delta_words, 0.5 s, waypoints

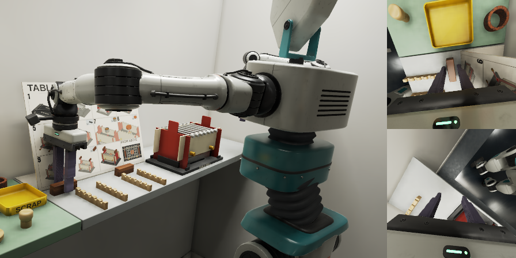R 245 214 1348, 0 100 1, -7 1 -100, 66. L -324 377 803, 0 100 0, -83 0 55, 36. Base. Camera 397, 2 21 98, 99 -12 0

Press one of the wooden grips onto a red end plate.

R right 0 L right 1 up 3 away 1 tipaway 0 close 36 B500500500
